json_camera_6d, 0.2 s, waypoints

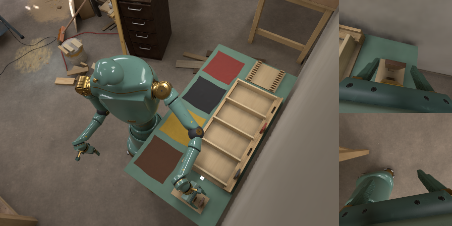R -587 302 1797, 9 45 89, -99 -7 14, 110. L 176 505 1391, 58 65 49, -57 75 -33, 82. Base. Camera 2396, -9 -45 -89
{"right": {"position": [-0.587, 0.302, 1.797], "rotation": [-0.122, 0.890, -0.440, -0.988, -0.067, 0.139], "gripper": 0.110}, "left": {"position": [0.176, 0.505, 1.391], "rotation": [0.582, 0.087, -0.808, -0.570, 0.752, -0.330], "gripper": 0.082}, "base": [0.000, 0.000, 0.000]}

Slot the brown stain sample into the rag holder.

{"right": {"position": [-0.587, 0.302, 1.797], "rotation": [-0.121, 0.890, -0.440, -0.988, -0.066, 0.139], "gripper": 0.110}, "left": {"position": [0.191, 0.523, 1.407], "rotation": [0.580, 0.088, -0.810, -0.573, 0.751, -0.329], "gripper": 0.075}, "base": [0.000, 0.000, 0.000]}
